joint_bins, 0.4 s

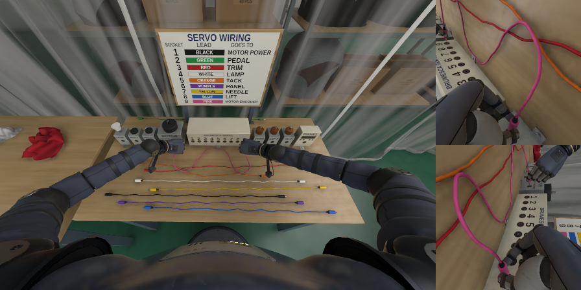R joints 48 46 -86 89 32 -7 -27, 575 -145 45, 71 1 -71, 4 100 6, 2, tips 13 34 124, 16 59 125, 7 44 66, -10 42 59, -21 41 53. L joints 33 46 -60 92 44 -35 -67, 581 226 45, 71 25 -66, -1 94 35, 3, tips 13 -33 124, 16 -57 126, 7 -45 66, -10 -42 59, -21 -40 53. Torso joints 797. Base. Head 0 54. Camera 123 0 698, 58 0 -81, 0 -100 0

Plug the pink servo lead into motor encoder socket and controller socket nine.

132 124 125 121 131 129 129 0 128 128 128 128 128 128 128 128 128 128 128 128 128 128 128 133 124 126 120 134 129 123 1 128 128 128 128 128 128 128 128 128 128 128 128 128 128 128 128 128 128 128 128 128
